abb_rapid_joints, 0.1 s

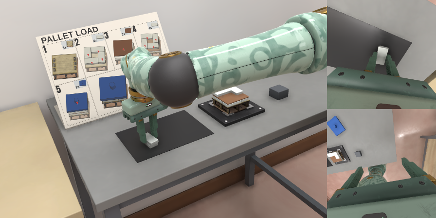R joints 142 40 -104 103 -96 120 -160, 425 -181 345, 0 0 -100, 0 -100 0, 110. L joints 74 83 -80 99 112 -91 50, 412 500 27, 0 0 -100, -12 99 0, 25. Torso joints 300. Camera -325 794 539, 79 -37 -48, -47 -88 -9
T_ROB_R: MoveAbsJ [141.7,39.6,-103.6,102.7,-96.2,120.4,-159.6], vmax, fine, tool0;
T_ROB_R: g_MoveTo 110.0;
T_ROB_L: MoveAbsJ [73.9,83.4,-79.8,98.8,111.9,-90.7,49.7], vmax, fine, tool0;
T_ROB_L: g_MoveTo 25.2;
Set_torso [300.1];

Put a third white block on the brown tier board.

T_ROB_L: MoveAbsJ [74.4,83.7,-79.4,99.0,112.6,-91.9,49.9], vmax, fine, tool0;
T_ROB_L: g_MoveTo 17.2;
